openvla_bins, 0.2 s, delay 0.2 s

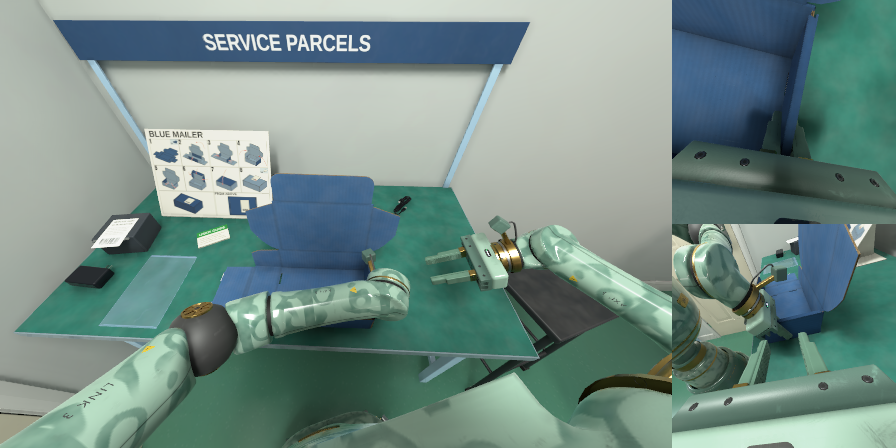R 219 102 501, -91 27 33, 4 -72 69, 40. L 86 190 591, -1 32 95, 100 4 0, 9. Base. Head -15 46. Camera 586, 0 -69 -72

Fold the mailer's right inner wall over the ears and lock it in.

128 128 128 128 128 128 94 128 131 131 127 128 128 18 128 128 128 128 128
